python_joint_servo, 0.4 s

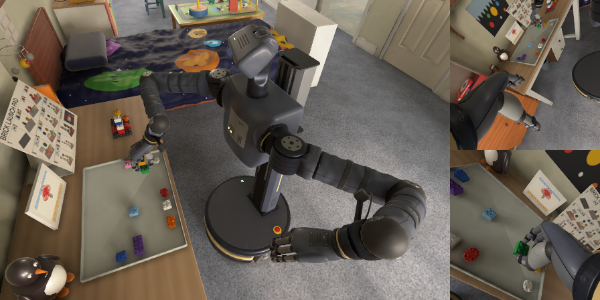R joints 80 44 -85 128 47 -92 87, 479 -130 102, 0 0 -100, 100 -10 0, 14, tips 15 26 124, 16 66 125, 6 45 63, -11 42 56, -22 42 51. L joints 91 126 -60 115 132 -93 -44, 222 470 284, 0 0 -100, -71 70 0, 96, tips 15 12 123, 21 -106 124, 4 -106 125, -13 -107 122, -28 -104 102. Torso joints 542. Base. Camera 499 571 902, -33 -58 -74, -88 48 2
right.servo_j([1.402, 0.769, -1.476, 2.233, 0.813, -1.602, 1.522])
right.gripper.move(0.014)
right.move_thumb(0.015, 0.026, 0.124)
right.move_index(0.016, 0.066, 0.125)
right.move_middle(0.006, 0.045, 0.063)
right.move_ring(-0.011, 0.042, 0.056)
right.move_little(-0.022, 0.042, 0.051)
left.servo_j([1.589, 2.194, -1.044, 2.014, 2.310, -1.615, -0.766])
left.gripper.move(0.096)
left.move_thumb(0.015, 0.012, 0.123)
left.move_index(0.021, -0.106, 0.124)
left.move_middle(0.004, -0.106, 0.125)
left.move_ring(-0.013, -0.107, 0.122)
left.move_little(-0.028, -0.104, 0.102)
torso.move(0.542)
base.move(0.000, 0.000, 0.000)

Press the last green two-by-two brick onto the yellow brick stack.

right.servo_j([1.416, 1.113, -1.465, 2.264, 0.884, -1.393, 1.300])
right.gripper.move(0.000)
right.move_thumb(0.020, 0.060, 0.110)
right.move_index(0.021, 0.034, 0.110)
right.move_middle(0.007, 0.045, 0.063)
right.move_ring(-0.010, 0.042, 0.056)
left.servo_j([1.589, 2.194, -1.043, 2.015, 2.310, -1.615, -0.765])
